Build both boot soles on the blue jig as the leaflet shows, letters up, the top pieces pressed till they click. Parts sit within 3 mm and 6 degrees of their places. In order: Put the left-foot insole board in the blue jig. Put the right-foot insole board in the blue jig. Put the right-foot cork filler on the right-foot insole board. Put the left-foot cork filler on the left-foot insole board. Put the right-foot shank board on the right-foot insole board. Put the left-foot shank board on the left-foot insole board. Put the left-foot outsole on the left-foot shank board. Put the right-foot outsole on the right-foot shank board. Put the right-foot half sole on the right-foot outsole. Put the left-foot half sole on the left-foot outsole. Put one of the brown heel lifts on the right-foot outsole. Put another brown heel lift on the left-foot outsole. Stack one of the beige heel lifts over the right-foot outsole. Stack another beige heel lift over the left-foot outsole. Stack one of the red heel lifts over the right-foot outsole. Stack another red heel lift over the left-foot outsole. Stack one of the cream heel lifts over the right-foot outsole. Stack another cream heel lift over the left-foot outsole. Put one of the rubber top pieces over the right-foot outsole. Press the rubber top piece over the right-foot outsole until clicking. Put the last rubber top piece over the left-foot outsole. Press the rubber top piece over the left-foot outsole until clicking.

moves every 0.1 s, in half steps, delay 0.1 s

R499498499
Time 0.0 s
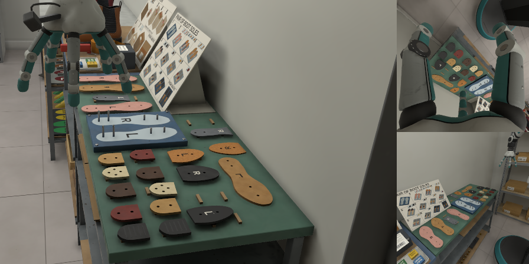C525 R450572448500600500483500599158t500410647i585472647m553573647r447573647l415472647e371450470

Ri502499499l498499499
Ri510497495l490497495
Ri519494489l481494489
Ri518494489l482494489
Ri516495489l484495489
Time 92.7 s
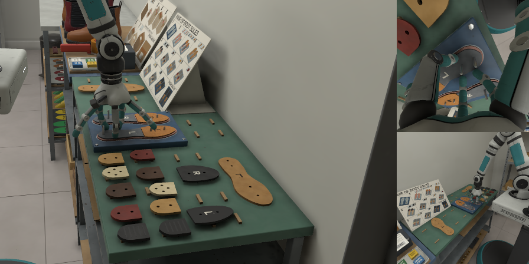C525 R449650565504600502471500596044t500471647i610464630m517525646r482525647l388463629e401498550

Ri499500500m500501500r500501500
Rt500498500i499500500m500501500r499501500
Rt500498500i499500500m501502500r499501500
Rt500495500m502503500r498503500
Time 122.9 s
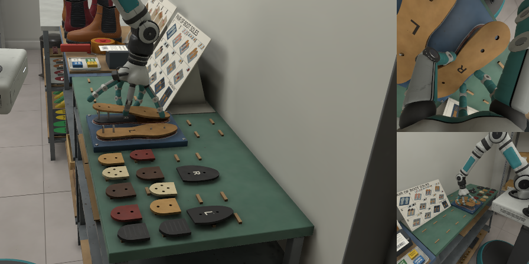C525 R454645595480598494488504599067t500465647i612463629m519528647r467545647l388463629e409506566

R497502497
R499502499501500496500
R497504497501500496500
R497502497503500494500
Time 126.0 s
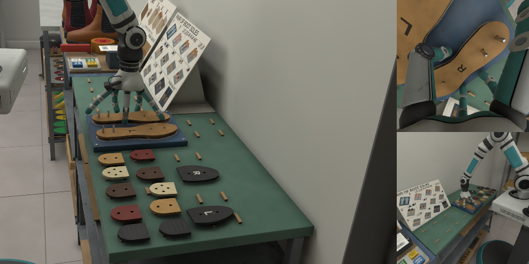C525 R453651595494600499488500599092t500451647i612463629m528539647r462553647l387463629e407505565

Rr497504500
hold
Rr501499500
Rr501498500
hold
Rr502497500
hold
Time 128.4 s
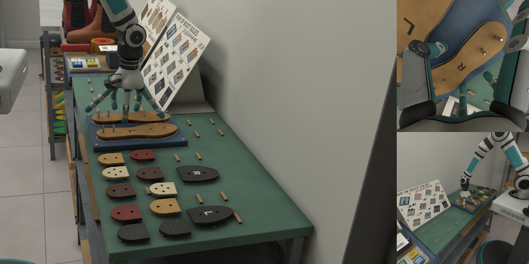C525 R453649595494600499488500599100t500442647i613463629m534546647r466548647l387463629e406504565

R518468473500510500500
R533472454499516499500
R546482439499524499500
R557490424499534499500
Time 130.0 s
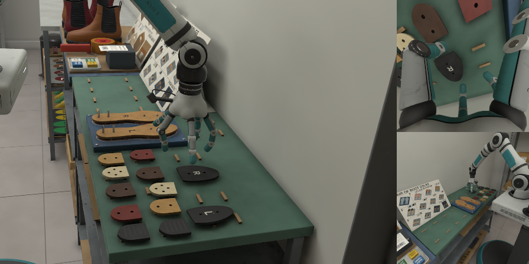C525 R501642533499600500589501546100t500442647i613463629m534546647r466548647l387463629e424513536

R538510450499520499500
R524514464499514499500
R514516480499508499500
R506512491500504497500
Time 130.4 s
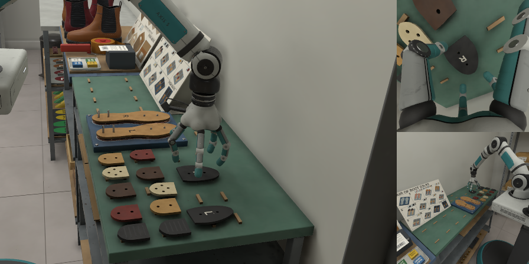C525 R510645522499600500595501531100t500442647i613463629m534546647r466548647l387463629e430520531

hold
R497500500
hold
hold
hold
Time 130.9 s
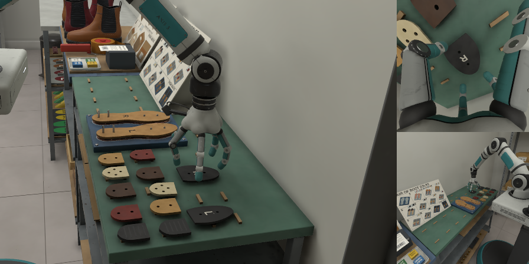C525 R511647521500600500596500529100t500442647i613463629m534546647r466548647l387463629e431521530

hold
hold
R497498500
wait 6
R497506500
R497514500
R497522500
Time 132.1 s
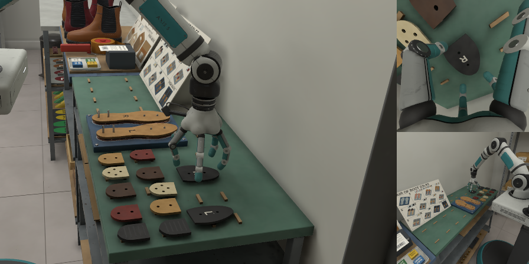C525 R510648521500600500596500529100t500442647i613463629m534546647r466548647l387463629e431521530

R500524500
R499524499
R497522500
R497514500
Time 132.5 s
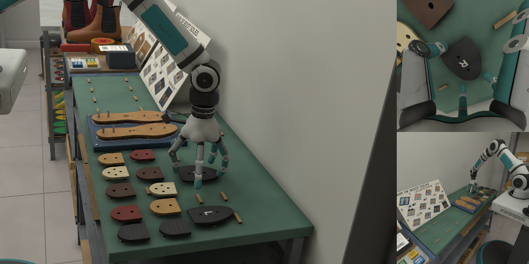C525 R511653521500600500596500529100t500442647i613463629m534546647r466548647l387463629e433524530

R497508500
R499504499
hold
hold
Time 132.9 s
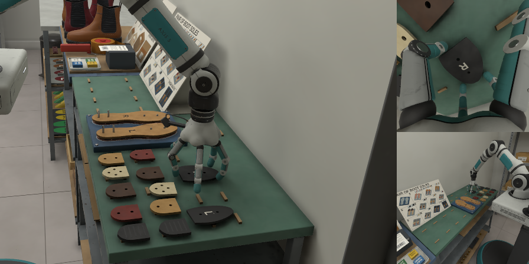C525 R511655521500600500596500529100t500442647i613463629m534546647r466548647l387463629e434525530

hold
Rt500515500i502499498m494492500r507490500l501500500
hold
hold
Rt500512499m495492499r505492499
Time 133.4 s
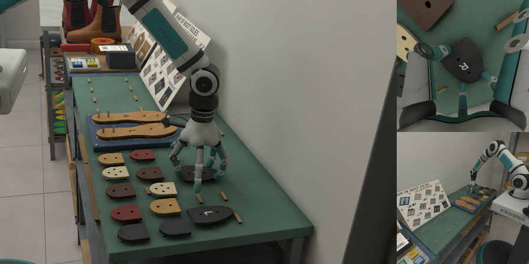C525 R511655521500600500596500529086t500451647i614463628m530542647r470542647l389464630e434525530

Rt500515497m493490498r507491498
Rt500515496m492489497r508489497
Rt500515495m491487496r509488496
Rt500516494m489486495r511487495
R497502500t500517494m488484494r512485494
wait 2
R497500500
R497498500
R497494500
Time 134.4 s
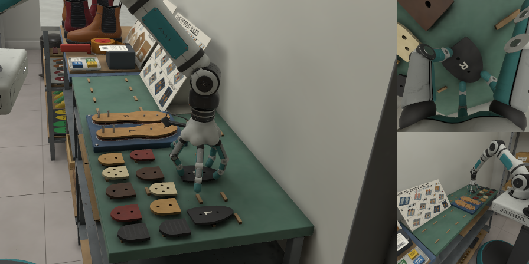C525 R511655521500600500596500529079t500455647i615463627m529540647r470539647l388463629e434525530

R497492500
R499488499
R499484499
R497476503
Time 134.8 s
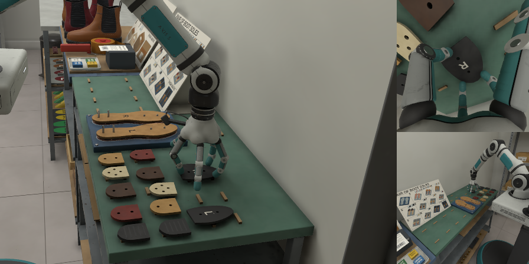C525 R511653521500600500596500529079t500455647i615463627m529539647r471539646l388463629e433524530

R494468509
R486462523
R476458541
R467462565
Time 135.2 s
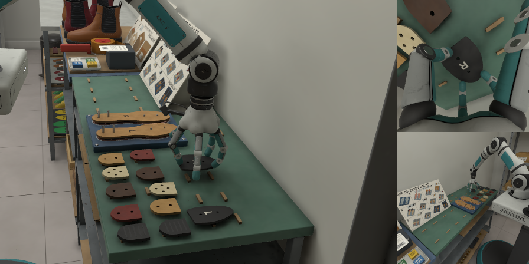C525 R509647525500600500596500529079t500455647i615463627m529539647r471539646l388463629e430520532

R458472585
R452484595
R450490600
R449496601
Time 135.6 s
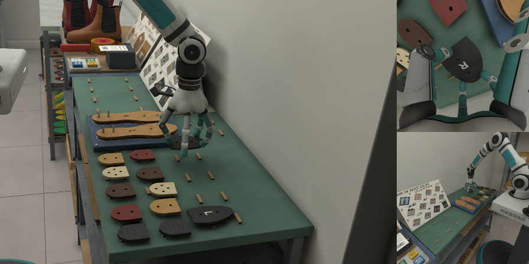C525 R500642543500600500596500529079t500455647i615463627m529539647r471539646l388463629e424513540

R449498601
R450498600
R450498600
R447498600
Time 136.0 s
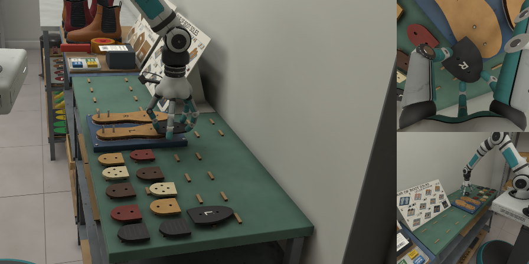C525 R490641565500600500596500529079t500455647i615463627m529539647r471539646l388463629e418508549

R449498598
R452496595
R456498588
R461500574501498501500
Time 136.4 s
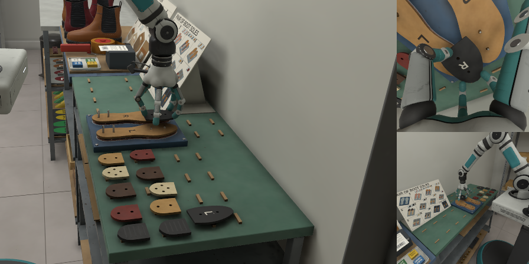C525 R480641587500600500596500529079t500455647i615463627m529539647r471539646l388463629e413507558

R469504557
R479510536
R487512519
R494508506
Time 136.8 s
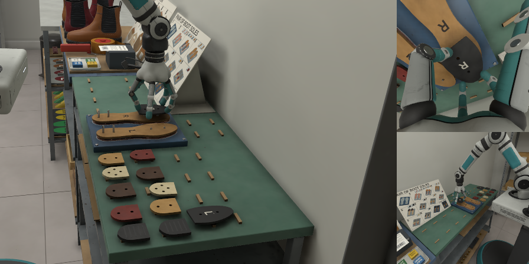C525 R474643598500600500596500530079t500455647i615463627m529539647r471539646l388463629e411507564

hold
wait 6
R500498497
hold
hold
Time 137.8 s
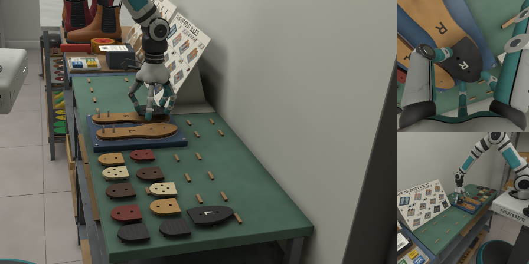C525 R474644598500600500596500530079t500455647i615463627m529539647r471539646l388463629e412508565

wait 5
R497502497
R497506497
R497508497500502500500
R500508497
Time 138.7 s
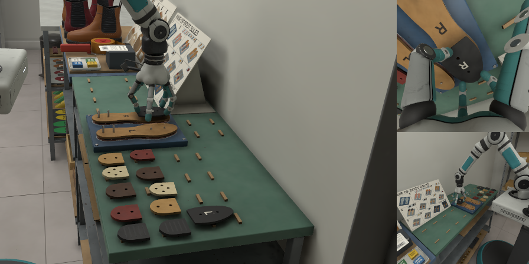C525 R474645598500600500596500529079t500455647i615463627m529539647r471539646l388463629e412508565

R500506497
R497506497
R497506497
hold
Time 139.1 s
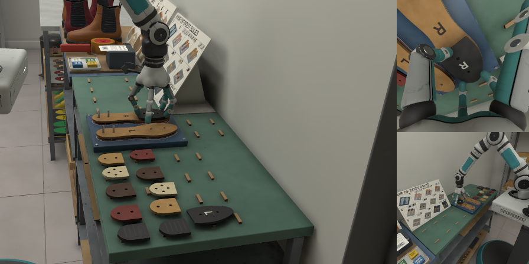C525 R474647598500600500596500529079t500455647i615463627m529539647r471539646l388463629e413509566

hold
hold
R499498499t500502500i501500499m498499500r501499500
Rt500501500i500500499m499500500
Rt500499500i500500501m500501500r500501500
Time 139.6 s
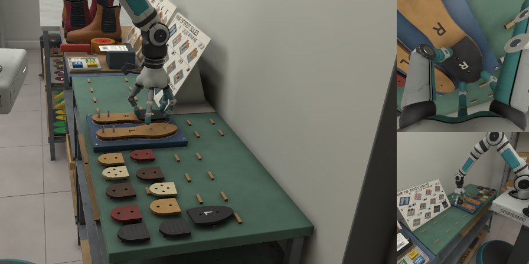C525 R474648598500600500596500529080t500455647i615463627m529539647r470539646l388463629e413509566

Rm501501500r500501500
Rt500498500r499501500
Rt500495500m502502500r498503500
Rt500492500i500500501m503505500r496505500l499500500
